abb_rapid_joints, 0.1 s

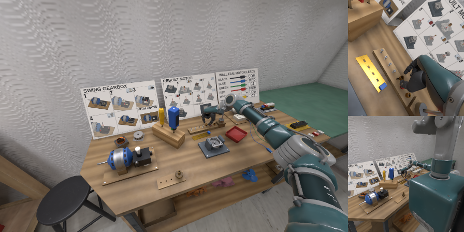R joints 73 50 -66 60 98 -60 -37, 685 -319 886, 3 3 -100, 79 61 4, 11, tips 15 28 125, 15 65 125, 6 44 74, -10 40 66, -22 39 60. Torso joints 627. Base. Head -9 36. Camera 140 -18 1364, 80 -12 -59, -16 -99 0
MoveAbsJ [72.9,50.2,-66.2,59.5,97.6,-60.4,-36.7], vmax, fine, tool0;
g_MoveTo 11.1;
Set_thumb [14.8,28.0,124.9];
Set_index [15.0,64.6,125.5];
Set_middle [6.3,43.6,74.1];
Set_ring [-9.7,40.3,66.1];
Set_little [-21.5,39.1,59.6];
Set_torso [626.5];
Set_base [0.0,0.0,0.0];
Set_head [-9.0,36.0];

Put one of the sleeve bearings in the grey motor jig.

MoveAbsJ [72.4,50.3,-67.4,59.5,98.5,-59.0,-37.2], vmax, fine, tool0;
g_MoveTo 10.7;
Set_thumb [14.8,28.1,124.9];
Set_index [14.8,65.2,125.6];
Set_middle [6.3,43.8,74.1];
Set_ring [-9.7,40.3,66.2];
Set_little [-21.3,39.0,59.8];
Set_base [0.0,-0.1,0.0];
